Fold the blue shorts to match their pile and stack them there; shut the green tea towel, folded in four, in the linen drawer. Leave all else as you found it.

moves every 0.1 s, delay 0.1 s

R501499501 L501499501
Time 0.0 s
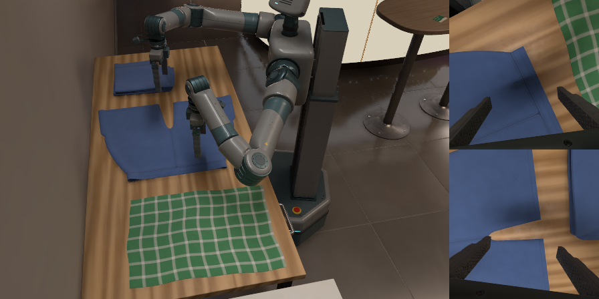C543 R433751628500600500510500600128e465708704 L478765542500600500490500400128e525734482

B503502505
B511509519
B521518537
B529526552
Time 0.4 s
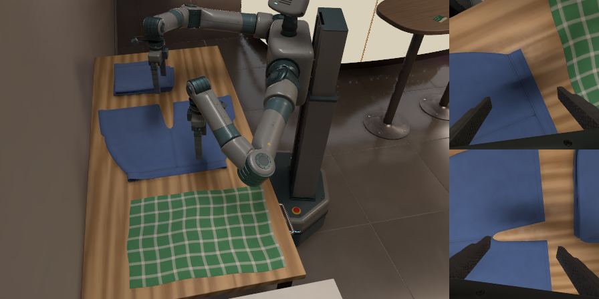C543 R431751622500600500506500600128e462708700 L480765537500600500494500400128e527735480

B534530561
B535531563
B533529560
B527524550
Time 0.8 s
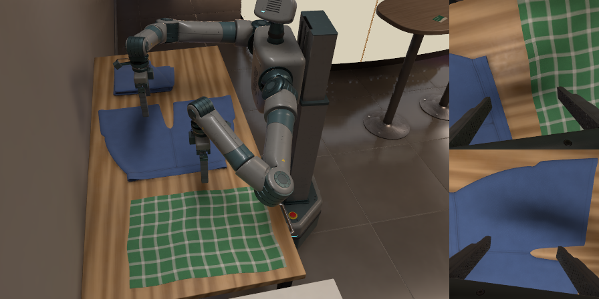C543 R421752578500600501486499599128e435708659 L485766505500600500514500401128e545734458

B519517535
B509508517
hold
hold
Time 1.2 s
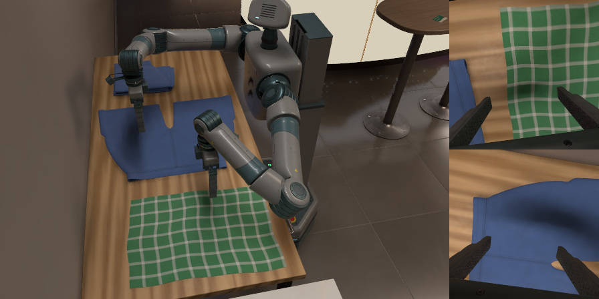C543 R420751564500600501480499598128e428708645 L489766495500600500520500402128e551734452

hold
hold
hold
hold
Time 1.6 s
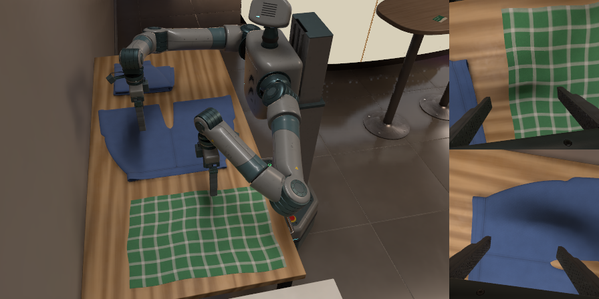C543 R420751564500600500480500598128e429708645 L489765495500600500520500402128e551734452

hold
hold
hold
hold
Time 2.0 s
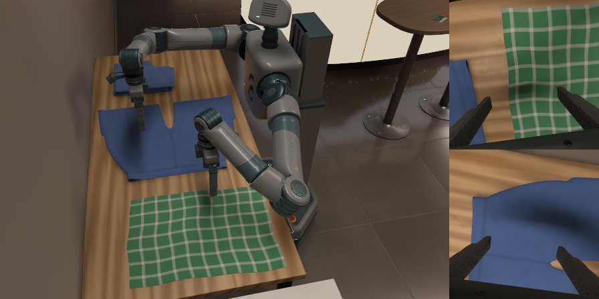C543 R420751564500600500480500598128e429708645 L489765495500600500520500402128e551734452

R500500502500501500500 L499499502500501500500
R498500504500502500497e500495503 L497499503500502500497
R496501507500505500500e499492507 L493500504500505500500e490502500
R493502510500507501496e499490510 L489500505500507500496e486500501
R491503513500509501500e498489513 L485500507500509500500e481500501
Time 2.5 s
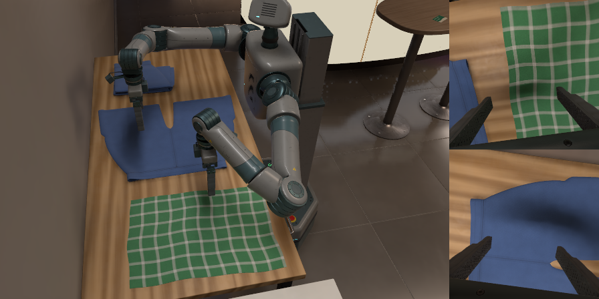C543 R418752566500600501485499599121e428706648 L486766496501600500515500401121e548735452

R488504515499511501495e498488516 L481501509500511501495e477502503
R486505518499514500500e497492518 L477502510500514501500e472503504
R484507520499515500494 L474503511500516501494e469504505
R482507523499517500500 L471503513500517500500e465503506
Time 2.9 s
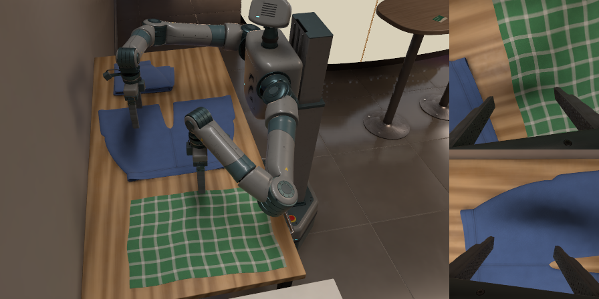C543 R414754570499600500498500600110e428703652 L480767498500600501502501400110e542735453

R480508525500519501493 L469503514499518500493e463503507
R479509527500520501500 L466503515499520500500e462501508
R478510527500521501493 L464503515500521501493e465497508
R477510528499522501500 L463504515500523501500e467492508
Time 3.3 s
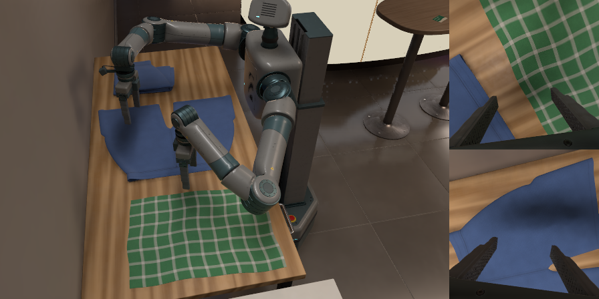C543 R407757579498600500520500598096e426704660 L469768503501600500480500402096e530736455

R475510529499523501493 L461504516500523501493e466488509
R475510530499524501500 L460504517500524501500e466486510
R474510531499524501493 L459504517500524501493e466484511
R474510531499524501500 L459504516500524501500e467484512
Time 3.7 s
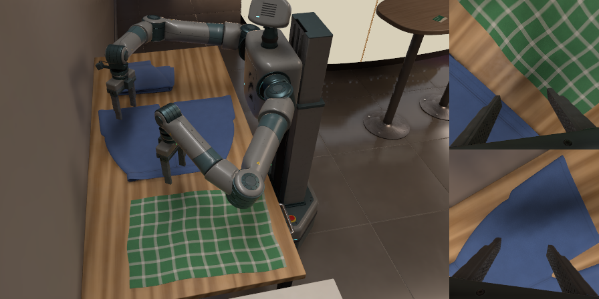C543 R397761590497600500550502587082e424707671 L453770509501600500450501413082e515731459

R475511531499524502493 L460504516500524501493e466481514
R475511531499524502500 L460503517500524501500e468480514
R475511531499524501493 L460503517500524501493e467483516
R475510530498523501500 L461503516500523501500
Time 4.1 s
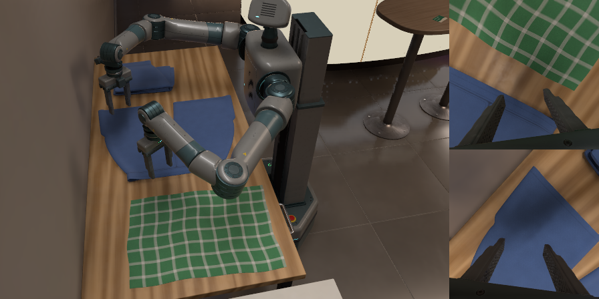C543 R388765600496600499572504569068e424709679 L439772514501600500427501431068e504725464

R476510529498522501494 L462504515500522501494
R477509527499521501500 L464504514500521501500
R479508526499521501495 L466503514500520502495
R481508524499519501500 L469503513500519501500
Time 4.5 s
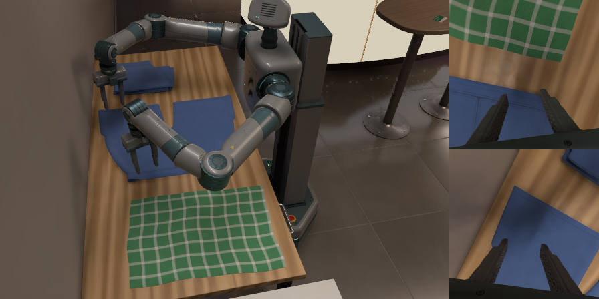C543 R381769608495600499586505550057e424711684 L428773519501600500413501450057e495724469

R482507522499518501496 L471503513499517501496
R484507520499515501500 L474503512499516501500
R485506518499514501500 L477502510500514501500
R488505515499512501500 L481501508500512501500
